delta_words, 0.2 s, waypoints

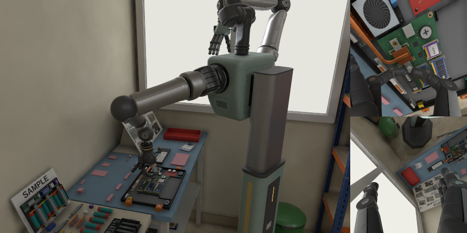R 256 187 1605, 0 100 0, -70 0 -71, 126, tips 0 -75 145, 23 74 147, 0 74 147, -23 74 147. L -127 762 1236, 5 100 -6, 70 -8 -71, 5, tips 0 14 130, 23 -104 128, 0 -9 131, -23 -104 128. Base. Camera 790, 0 34 94, 100 0 0

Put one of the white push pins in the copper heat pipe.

R right 0 tipaway 0 L left 1 down 7 tipaway 0 close 5t500485489i500500500m500523482r500500500
